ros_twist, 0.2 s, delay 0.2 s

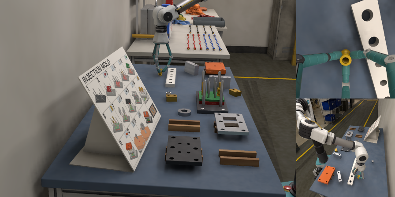R 551 -613 28, 0 0 -100, -37 93 0, 16, tips 0 -14 199, 13 8 199, -12 7 199. Base. Camera 1092 1216 532, -24 -91 -33, -97 25 1

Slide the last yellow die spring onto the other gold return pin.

twist: {linear: {x: -0.004, y: 0.026, z: 0.013}, angular: {x: 0.00, y: 0.00, z: 0.00}}
gripper: {position: 0.002}
thumb: {thumb_x: 0.000, thumb_y: 0.000, thumb_z: 0.000}
index: {index_x: 0.000, index_y: 0.000, index_z: 0.000}
middle: {middle_x: 0.000, middle_y: 0.000, middle_z: 0.000}
cmd_vel: {linear: {x: 0.000, y: 0.000}, angular: {z: 0.00}}
